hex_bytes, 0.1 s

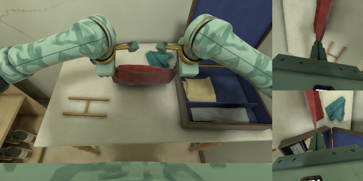R 152 372 329, 0 92 39, 0 -39 92, 2. L -89 372 332, 0 92 39, -1 39 -92, 2. Base. Head 0 58. Camera 565, 0 85 53, 100 0 0

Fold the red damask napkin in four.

7FF77A8338218007FDF807FF8878377DF801800F79800800800800800
